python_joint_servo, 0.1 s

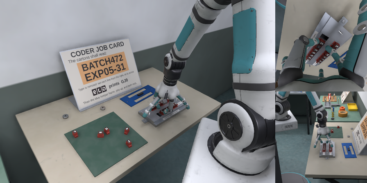R joints 46 19 133 3 24 -5, 340 -284 49, 7 -4 -100, 72 -69 8, 91, tips 0 -22 146, 112 -36 129, 13 17 148, -69 95 129, -112 -36 129. Torso joints 701. Camera 174 427 604, 33 -77 -55, -90 -43 6
arm.servo_j([0.809, 0.325, 2.314, 0.060, 0.427, -0.095])
arm.gripper.move(0.091)
arm.move_thumb(0.000, -0.022, 0.146)
arm.move_index(0.112, -0.036, 0.129)
arm.move_middle(0.013, 0.017, 0.148)
arm.move_ring(-0.069, 0.095, 0.129)
arm.move_little(-0.112, -0.036, 0.129)
torso.move(0.701)

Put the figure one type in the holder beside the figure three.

arm.servo_j([0.810, 0.272, 2.314, 0.054, 0.481, -0.090])
